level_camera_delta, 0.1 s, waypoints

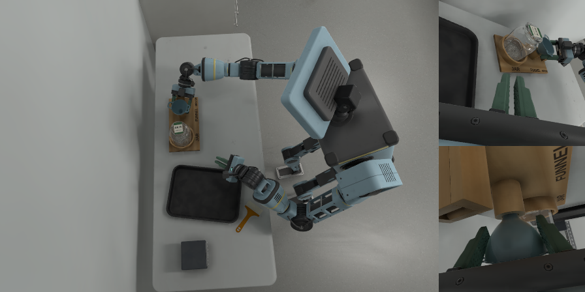R -217 1483 752, -21 60 -77, 97 2 -25, 71. L -17 1376 441, -68 50 54, 32 -46 83, 8. Base. Camera 1562, -1 94 35, 100 1 0

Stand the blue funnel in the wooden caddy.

R500504500500500500491 L501500499500500500501 B500500500
